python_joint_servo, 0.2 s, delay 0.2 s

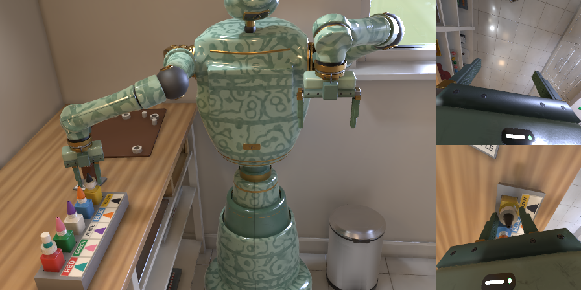R joints 106 -13 107 97 -72 -88 -78, 441 -467 995, 0 0 -100, -39 92 0, 44. L joints 131 29 -108 71 162 -124 83, 534 207 1240, 0 0 -100, 0 100 0, 110. Torso joints 352. Base. Camera 1537 102 1746, -86 -14 -49, -12 99 -6
right.servo_j([1.858, -0.230, 1.875, 1.687, -1.261, -1.542, -1.359])
right.gripper.move(0.044)
left.servo_j([2.280, 0.501, -1.883, 1.234, 2.822, -2.166, 1.449])
left.gripper.move(0.110)
torso.move(0.352)
base.move(0.000, 0.000, 0.000)

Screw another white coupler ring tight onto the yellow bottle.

right.servo_j([1.799, -0.247, 1.803, 1.689, -1.171, -1.626, -2.225])
